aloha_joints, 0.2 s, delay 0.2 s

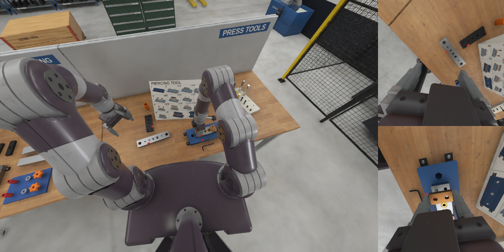R joints -13 49 11 109 1 11 -90, 416 -104 100, 0 1 -100, 98 21 0, 56. L joints 20 9 11 120 0 40 35, 358 297 312, 1 0 -100, 82 -58 0, 94. Torso joints 853. Base. Camera 10 -5 863, 50 -4 -86, -9 -100 0
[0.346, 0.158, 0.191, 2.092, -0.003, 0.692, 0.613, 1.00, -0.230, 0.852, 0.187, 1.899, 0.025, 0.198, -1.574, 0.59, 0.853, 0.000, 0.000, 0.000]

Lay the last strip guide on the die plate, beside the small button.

[0.346, 0.158, 0.191, 2.092, -0.003, 0.692, 0.612, 1.00, -0.235, 0.895, 0.196, 1.870, -0.022, 0.180, -1.519, 0.48, 0.854, 0.000, 0.000, 0.000]
